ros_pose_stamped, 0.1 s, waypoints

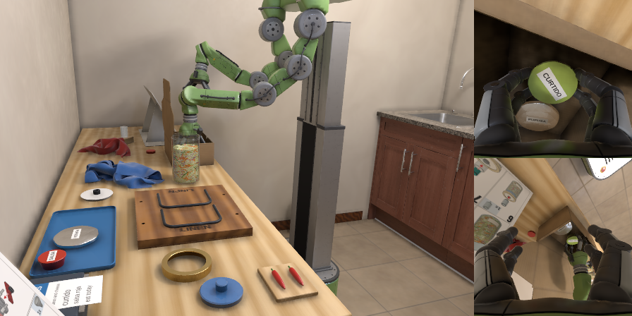R 462 -201 229, 23 27 -94, -76 65 0, 110, tips 18 -63 147, 18 63 147, -18 63 147, -18 -63 146. L 539 65 27, 0 0 -100, 95 30 0, 61, tips 19 39 147, 18 -38 147, -18 -39 146, -18 39 146. Base. Camera 814 1571 460, -30 -91 -28, -95 30 2
right_pose: {position: {x: 0.4622, y: -0.2010, z: 0.2294}, orientation: {x: -0.413, y: 0.893, z: 0.075, w: 0.163}}
right_gripper: {position: 0.1104}
right_thumb: {thumb_x: 0.0183, thumb_y: -0.0633, thumb_z: 0.1468}
right_index: {index_x: 0.0184, index_y: 0.0631, index_z: 0.1466}
right_middle: {middle_x: -0.0184, middle_y: 0.0632, middle_z: 0.1466}
right_ring: {ring_x: -0.0184, ring_y: -0.0634, ring_z: 0.1465}
left_pose: {position: {x: 0.5390, y: 0.0653, z: 0.0269}, orientation: {x: -0.590, y: -0.808, z: 0.001, w: 0.001}}
left_gripper: {position: 0.0613}
left_thumb: {thumb_x: 0.0186, thumb_y: 0.0394, thumb_z: 0.1465}
left_index: {index_x: 0.0184, index_y: -0.0379, index_z: 0.1465}
left_middle: {middle_x: -0.0184, middle_y: -0.0388, middle_z: 0.1463}
left_ring: {ring_x: -0.0184, ring_y: 0.0392, ring_z: 0.1463}
base: {forward: 0.0000, left: 0.0000, turn_left: 0.000}

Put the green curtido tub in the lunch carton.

right_pose: {position: {x: 0.4619, y: -0.2005, z: 0.2291}, orientation: {x: -0.413, y: 0.893, z: 0.075, w: 0.163}}
right_gripper: {position: 0.1106}
right_thumb: {thumb_x: 0.0183, thumb_y: -0.0632, thumb_z: 0.1469}
right_index: {index_x: 0.0184, index_y: 0.0634, index_z: 0.1465}
right_middle: {middle_x: -0.0184, middle_y: 0.0635, middle_z: 0.1466}
right_ring: {ring_x: -0.0184, ring_y: -0.0637, ring_z: 0.1464}
left_pose: {position: {x: 0.5391, y: 0.0643, z: 0.0269}, orientation: {x: -0.585, y: -0.811, z: 0.005, w: -0.003}}
left_gripper: {position: 0.0466}
left_thumb: {thumb_x: 0.0186, thumb_y: 0.0344, thumb_z: 0.1465}
left_index: {index_x: 0.0194, index_y: -0.0319, index_z: 0.1465}
left_middle: {middle_x: -0.0174, middle_y: -0.0328, middle_z: 0.1462}
left_ring: {ring_x: -0.0174, ring_y: 0.0332, ring_z: 0.1463}
base: {forward: 0.0000, left: -0.0004, turn_left: 0.000}
